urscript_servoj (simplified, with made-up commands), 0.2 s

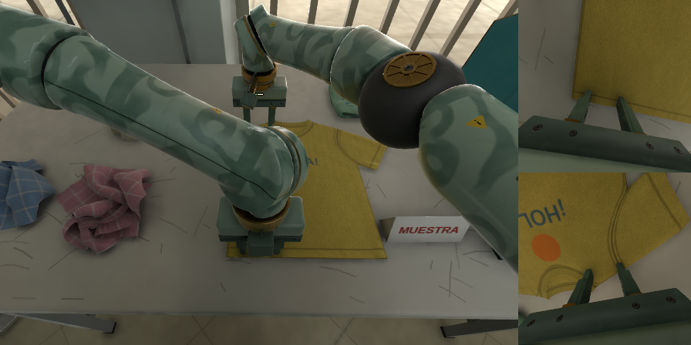R joints 108 -12 -118 27 -92 95 -172, 664 -1 15, 0 0 -100, 0 100 0, 43. L joints 118 9 -108 120 117 -83 132, 365 -2 15, -1 0 -100, 0 -100 0, 45. Torso joints 186. Base. Head 0 52. Camera 213 0 411, 62 0 -79, 0 -100 0
right: servoj([1.8933, -0.2182, -2.0639, 0.4713, -1.6004, 1.6627, -3.0086])
right: rq_move(156)
left: servoj([2.0650, 0.1588, -1.8890, 2.0974, 2.0455, -1.4487, 2.3070])
left: rq_move(151)
set_torso([0.186])
set_base([0.000, 0.000, 0.0000])
set_head([-0.0003, 0.9072])

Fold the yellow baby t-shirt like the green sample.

right: servoj([1.8933, -0.2188, -2.0640, 0.4703, -1.6003, 1.6644, -3.0096])
right: rq_move(145)
left: servoj([2.0642, 0.1583, -1.8901, 2.0978, 2.0438, -1.4482, 2.3079])
set_base([0.000, 0.000, 0.0001])
